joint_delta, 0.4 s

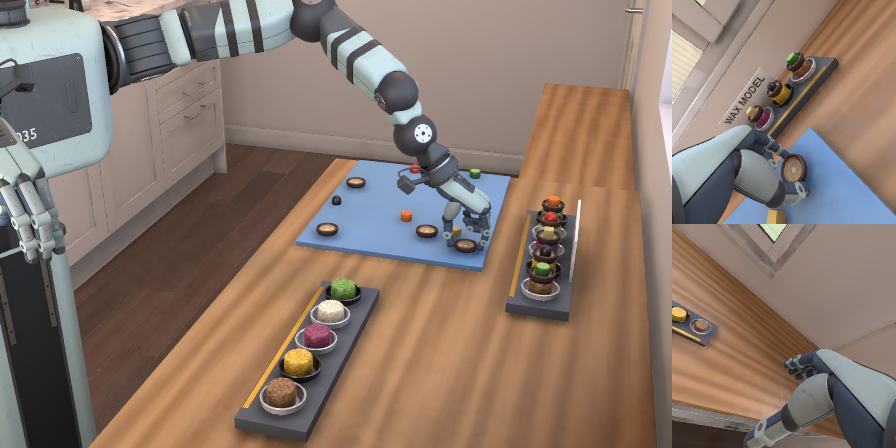R joints 151 43 51 109 64 -9 -28, 511 -234 285, 0 0 -100, 100 0 0, 81, tips 13 -10 103, 18 89 104, 3 90 105, -11 90 102. L joints 111 57 41 79 37 12 -40, 573 474 24, 0 0 -100, -89 -46 0, 22, tips 13 -14 105, 13 -62 106, 5 -37 62, -8 -34 56. Torso joints 754. Base. Camera 1221 -558 639, -61 66 -43, 74 67 0

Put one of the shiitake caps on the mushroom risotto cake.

L519502500507516497500484t500494499i500506499m500500496r500500497 B500500500
